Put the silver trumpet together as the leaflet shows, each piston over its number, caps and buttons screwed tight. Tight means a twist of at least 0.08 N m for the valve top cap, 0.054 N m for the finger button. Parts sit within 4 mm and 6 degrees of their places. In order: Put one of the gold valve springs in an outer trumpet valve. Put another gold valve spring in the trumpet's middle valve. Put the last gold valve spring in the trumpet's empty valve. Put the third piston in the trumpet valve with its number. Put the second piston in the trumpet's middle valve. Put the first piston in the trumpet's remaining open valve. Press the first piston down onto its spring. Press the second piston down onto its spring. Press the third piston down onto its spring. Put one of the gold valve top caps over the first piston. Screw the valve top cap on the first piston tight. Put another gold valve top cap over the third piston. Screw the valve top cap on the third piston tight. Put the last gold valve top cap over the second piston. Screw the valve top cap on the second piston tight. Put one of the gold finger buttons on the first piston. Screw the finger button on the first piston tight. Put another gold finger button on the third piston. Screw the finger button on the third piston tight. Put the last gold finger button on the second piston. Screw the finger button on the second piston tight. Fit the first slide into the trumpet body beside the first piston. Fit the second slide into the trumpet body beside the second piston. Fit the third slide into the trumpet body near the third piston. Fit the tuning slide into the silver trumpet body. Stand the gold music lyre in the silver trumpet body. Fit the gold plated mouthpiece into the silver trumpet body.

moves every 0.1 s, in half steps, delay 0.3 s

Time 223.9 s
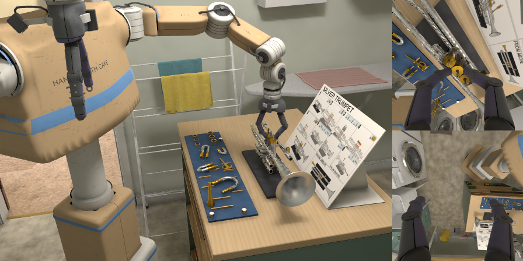C526 R455557400500600500484500599126t500426646i500574647e400493389 L562660551500600501596500473021t500519645i500481646e519563570

L496498500500394500500
L496498500500424500500t500499500
L496496500500462500500t500498501i500502501
Lt500492498i500513496
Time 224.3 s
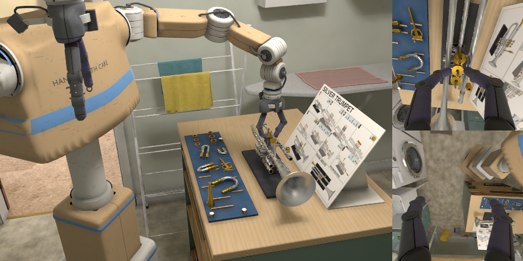C526 R455557400500600500484500599126t500426646i500574647e400493389 L563660551500600500586500552022t500520645i500481645e519566571

L496496498500512500500t500481492i500529486
L496496498500552500500t500475487i500537478
L496496500500590500500t500478489i500532483
L496496500500608500500t500479491i500530485e504480490
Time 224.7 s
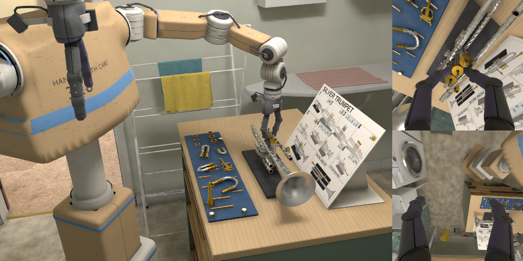C526 R455557400500600500484500599126t500426646i500574647e400493389 L562660551499600500570500571019t500518645i500483646e519567571

L496494500500612498500t500481491i500528486
L496494500500614498500t500481492i500528487
L496496500500604500500t500486494i500521491
L496496500502570500500t500495499i500508498
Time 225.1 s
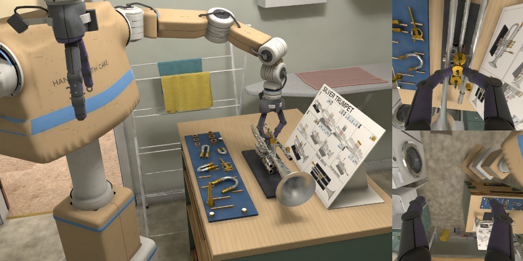C526 R455557400500600500484500599126t500426646i500574647e400493389 L562661551499600500599500513016t500517645i500484645e519563570

L496496498500524500500t500501500i500499500
L496496498500464500500t500502500i500498500
L498496500500414498500
L496496500500390498500
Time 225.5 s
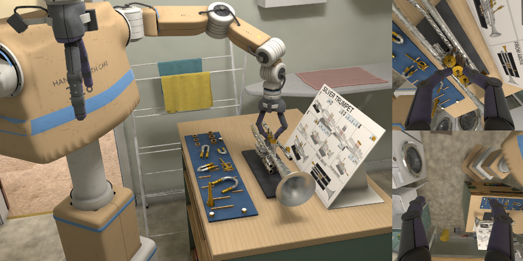C526 R455557400500600500484500599126t500426646i500574647e400493389 L562660551500600501589500454018t500518645i500484646e520561570

L496496500500388500500
L496498500500390502500t500499499
L496498498500394500500
L496496498500428500500t500499500
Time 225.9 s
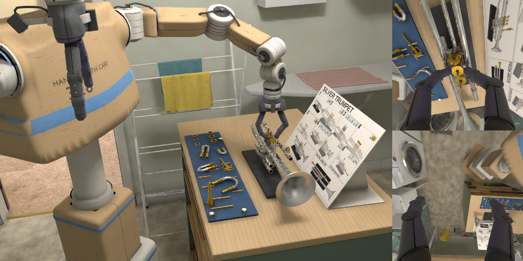C526 R455557400500600500484500599126t500426646i500574647e400493389 L562660551500600501599500514022t500520645i500481646e519564571

L496496500500460500500t500498500i500505499
L494496500500490500500t500487495i500522491
L496496498500512500500t500477489i500535481
L496496500500552500500t500475487i500537478
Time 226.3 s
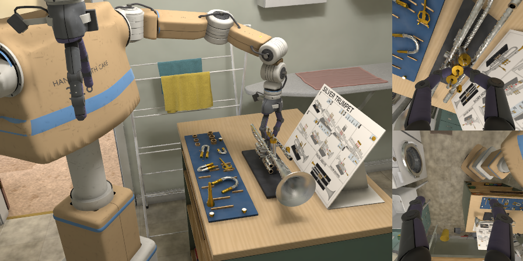C526 R455557400500600500484500599126t500426646i500574647e400493389 L563660551499600500571500571022t500519645i500481646e519567571

L496496500500590498500t500475488i500535480
L496494500500610498500t500477490i500533482e506480494
L496494500500612500500t500479490i500532483
L496496498500612500500t500480491i500531484
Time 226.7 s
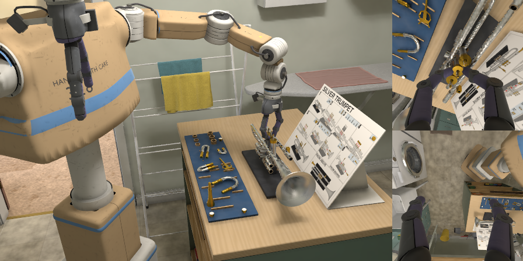C526 R455557400500600500484500599126t500426646i500574647e400493389 L562661551499600500585500553016t500517644i500485645e519566571

L496496498500604500500t500481491i500529485
L496494498500566500500t500482492i500527486
L496494498500524498500t500483493i500526488
hold
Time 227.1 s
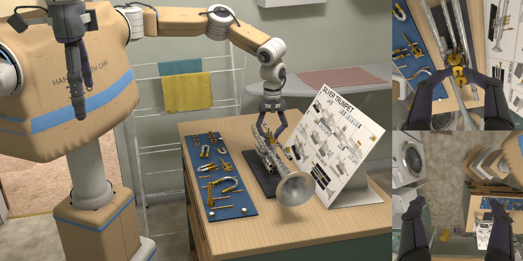C526 R455557400500600500484500599126t500426646i500574647e400493389 L562661551500600501593500464016t500517644i500484645e519562570

Li500525488
Lt500484493
Li500524489
Lt500485494i500523490
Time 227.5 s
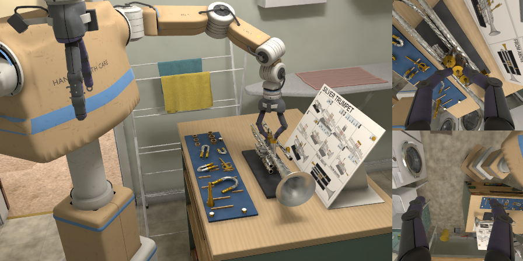C526 R455557400500600500484500599126t500426646i500574647e400493389 L562660551500600501589500455016t500517645i500484645e519561570

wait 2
L498494498500504500500t500493498i500512496
L498494498500500500500t500500499i500501500
L496496498500460500500t500502500i500498500
L496496498500416500500t500502500
L496496500500392500500
